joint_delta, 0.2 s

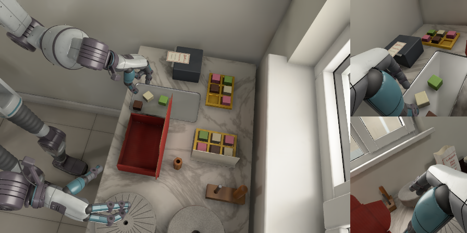R joints -3 15 -12 131 9 -43 68, 544 -71 971, 47 73 -50, 87 -48 11, 119, tips 21 -14 152, 30 130 154, 6 130 155. L joints -4 17 -3 135 -18 -99 76, 442 328 885, 21 -8 -97, -38 -93 0, 22, tips 22 -29 153, 22 -88 155, 9 -54 92. Torso joints 554. Base. Camera 749 -189 1792, -14 44 -89, 92 38 5

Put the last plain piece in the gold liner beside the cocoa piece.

R500500500500500500500500 L493500498499502505497501t500500500i500500500m500500500
